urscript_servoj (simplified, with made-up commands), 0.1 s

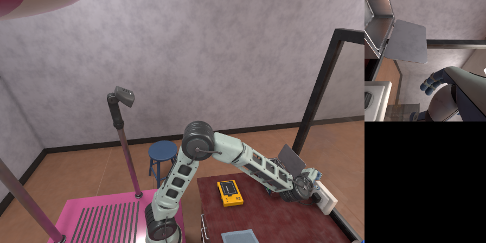R joints -13 19 -26 109 -65 -46 6, 974 -76 214, 81 -9 -58, 36 86 36, 40, tips 13 13 105, 20 65 106, 5 65 105, -8 34 55, -18 32 50. Camera 353 -554 911, 6 84 -54, 99 -11 -5
servoj([-0.2184, 0.3245, -0.4586, 1.9004, -1.1292, -0.8004, 0.0960])
rq_move(129)
set_thumb([0.013, 0.013, 0.105])
set_index([0.020, 0.065, 0.106])
set_middle([0.005, 0.065, 0.105])
set_ring([-0.008, 0.034, 0.055])
set_little([-0.018, 0.032, 0.050])

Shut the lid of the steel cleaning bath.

servoj([-0.2426, 0.2785, -0.4396, 1.9164, -1.0390, -0.7177, 0.1854])
rq_move(136)
set_thumb([0.013, 0.014, 0.105])
set_index([0.020, 0.064, 0.106])
set_middle([0.005, 0.064, 0.105])
set_ring([-0.009, 0.034, 0.055])
set_little([-0.017, 0.032, 0.049])
